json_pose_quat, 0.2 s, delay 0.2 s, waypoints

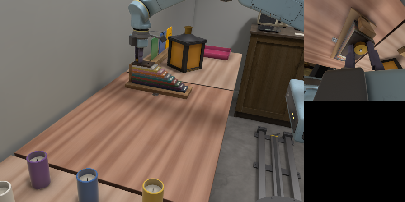R 751 -46 120, 0 1 -100, 69 -73 0, 27. Base. Camera 357 951 459, 28 -85 -44, -94 -34 5
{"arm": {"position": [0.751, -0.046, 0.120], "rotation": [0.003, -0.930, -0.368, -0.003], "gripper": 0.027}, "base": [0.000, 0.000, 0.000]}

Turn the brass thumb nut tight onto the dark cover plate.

{"arm": {"position": [0.763, -0.044, 0.119], "rotation": [0.006, -0.997, 0.077, 0.001], "gripper": 0.017}, "base": [0.000, 0.001, 0.000]}
